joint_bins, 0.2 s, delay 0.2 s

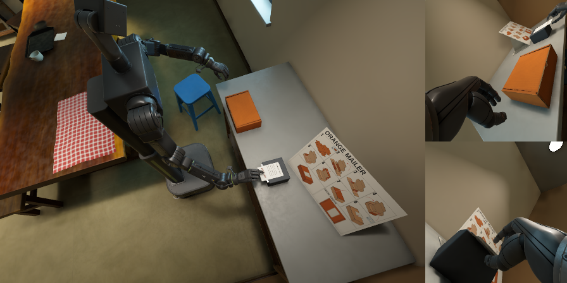R joints -3 2 38 64 -32 49 29, 469 -429 79, 89 -23 -38, 39 -3 92, 16, tips 13 19 105, 13 59 105, 5 37 63, -8 34 56, -18 33 50. L joints 8 52 -31 112 51 -35 -4, 477 193 152, 22 -17 -96, -76 59 -28, 20, tips 12 -23 104, 17 -56 105, 3 -56 105, -11 -56 102, -24 -58 92. Torso joints 901. Base. Camera 284 -682 1119, 0 45 -89, 95 -28 -14

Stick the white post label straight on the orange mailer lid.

128 128 128 128 128 128 128 22 128 129 128 128 126 128 128 128 128 128 128 128 128 128 128 128 128 128 128 128 128 128 64 128 128 128 128 128 128 128 128 128 128 128 128 128 128 128 128 128 128 128
